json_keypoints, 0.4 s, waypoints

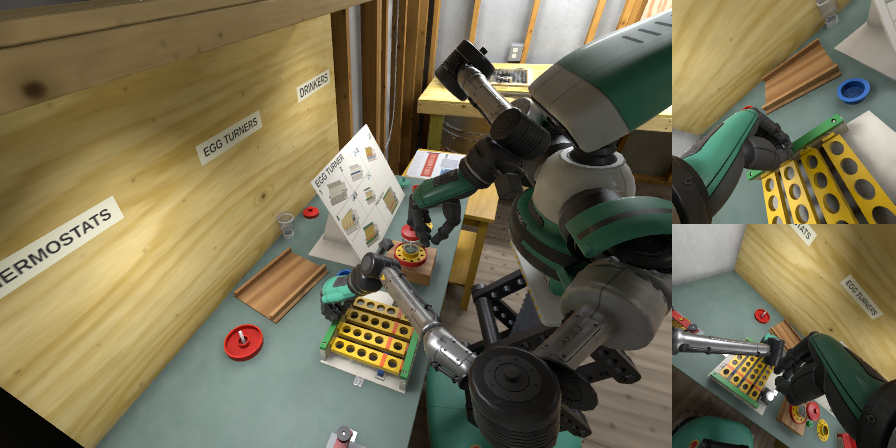R 327 157 354, 1 0 -100, 99 -13 1, 0, tips 14 35 122, 22 51 125, 4 50 125, -13 51 122, -28 53 109. L 509 103 71, 0 0 -100, -96 27 0, 0, tips 15 -43 124, 21 -52 125, 4 -50 125, -12 -51 121, -27 -53 109. Base. Camera 397 648 754, 16 -79 -60, -99 -15 -7
{"right": {"points": [326.3, 157.2, 474.0, 317.0, 158.5, 354.0, 336.8, 155.9, 354.1], "thumb": [13.9, 35.4, 121.6], "index": [22.3, 50.6, 125.4], "middle": [3.7, 49.6, 124.7], "ring": [-12.8, 51.1, 121.7], "little": [-27.7, 52.8, 109.4]}, "left": {"points": [508.8, 103.0, 191.3, 499.4, 105.3, 71.3, 518.7, 99.8, 71.3], "thumb": [14.6, -42.5, 124.2], "index": [21.0, -52.1, 124.9], "middle": [4.0, -50.0, 124.7], "ring": [-12.1, -50.8, 121.5], "little": [-27.4, -53.2, 109.0]}, "base": [0.0, 0.0, 0.000]}

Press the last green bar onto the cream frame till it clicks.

{"right": {"points": [327.8, 155.8, 473.9, 317.9, 158.4, 353.9, 337.7, 155.8, 353.9], "thumb": [16.0, 49.4, 117.0], "index": [20.9, 41.9, 121.9], "middle": [4.3, 45.9, 122.8], "ring": [-12.8, 50.8, 121.7], "little": [-27.9, 52.7, 108.7]}, "left": {"points": [508.6, 102.8, 178.4, 498.1, 105.6, 58.4, 517.3, 100.1, 58.3], "thumb": [15.3, -46.7, 122.6], "index": [21.2, -51.6, 124.4], "middle": [4.0, -49.9, 124.4], "ring": [-12.1, -50.7, 121.5], "little": [-27.4, -53.1, 109.0]}, "base": [-0.1, 0.0, 0.000]}
